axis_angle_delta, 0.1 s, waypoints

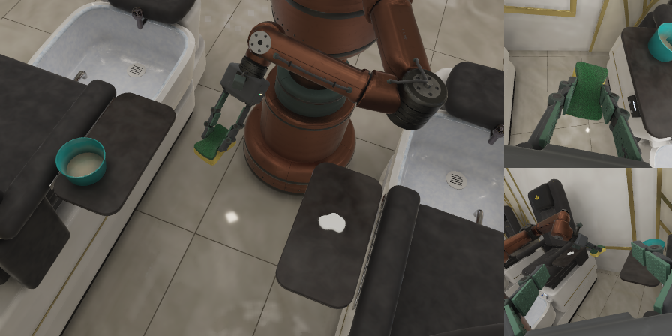R 481 -41 338, 17 97 -15, 98 -18 -3, 138. L 566 417 105, 58 29 -76, 45 -89 0, 44. Camera 799 1045 1056, -25 -46 -85, -92 40 5

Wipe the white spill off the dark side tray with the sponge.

right position: 0.0 0.0 0.0; rotation: -0.62 -0.21 -0.75 0.1
left position: -6.4 8.8 0.0; rotation: -0.01 0.07 1.00 6.1; gripper: 4.2
